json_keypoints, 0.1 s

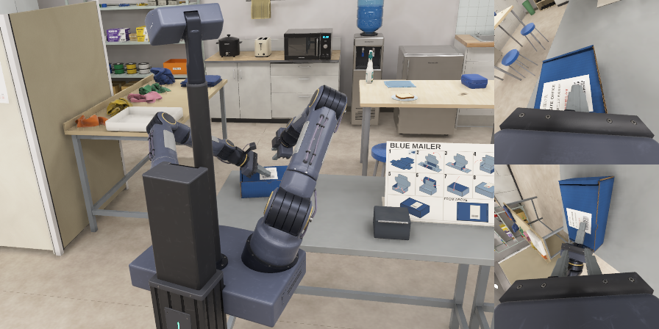R 603 65 222, 44 60 -67, -64 -31 -71, 30. L 677 135 90, 51 -61 -60, -86 -32 -40, 0. Base. Camera -996 -619 912, 82 42 -39, 43 -90 -5
{"right": {"points": [549.7, -6.9, 302.2, 618.8, 73.0, 240.0, 586.9, 57.2, 204.6]}, "left": {"points": [615.3, 208.3, 162.9, 668.3, 131.7, 86.5, 685.4, 138.2, 94.5]}, "base": [0.0, 0.0, 0.000]}

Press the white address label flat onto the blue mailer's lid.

{"right": {"points": [551.0, -5.9, 302.1, 632.7, 80.2, 253.8, 575.3, 51.9, 190.3]}, "left": {"points": [613.3, 211.7, 180.6, 648.0, 129.4, 95.0, 699.7, 148.6, 118.6]}, "base": [0.1, 0.0, 0.000]}
